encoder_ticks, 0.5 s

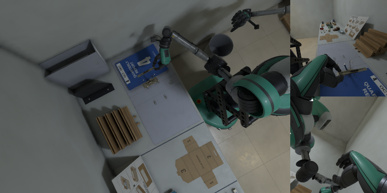R joints 61 50 -95 89 -154 -83 -136, 371 -53 1018, -17 99 -1, -1 1 100, 30, tips 15 24 124, 21 70 125, 4 70 125, -12 70 121, -27 72 109. L joints 49 -14 35 73 -87 -115 141, 446 437 928, 2 58 -81, 100 -7 -3, 1, tips 16 -35 124, 16 -58 126, 7 -45 63, -10 -43 56, -22 -41 51. Torso joints 288. Base. Camera 206 653 2008, 11 -6 -99, -54 -84 -1
2746,2617,963,3061,295,1100,500,30,15,24,124,21,70,125,4,70,125,-12,70,121,-27,72,109,2605,1887,2447,2875,1058,740,3649,1,16,-35,124,16,-58,126,7,-45,63,-10,-43,56,-22,-41,51,288,0,0,2048

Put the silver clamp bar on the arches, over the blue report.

2746,2617,963,3062,296,1100,500,30,15,24,124,21,70,125,4,70,125,-12,70,121,-27,72,109,2555,1909,2418,2875,1122,742,3680,0,16,-43,122,17,-51,123,7,-44,63,-10,-43,56,-21,-41,52,288,0,0,2048
